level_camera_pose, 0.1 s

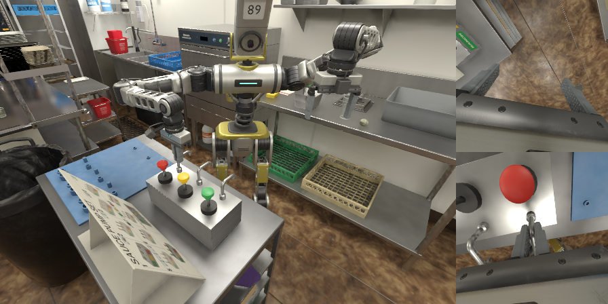R -183 474 672, -1 100 2, -77 -2 64, 10. L 301 273 618, 0 100 0, 100 0 5, 110. Base. Camera 646, 0 55 83, 100 0 0
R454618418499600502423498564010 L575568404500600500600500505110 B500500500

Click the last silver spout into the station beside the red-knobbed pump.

R454621418499600502423498564000
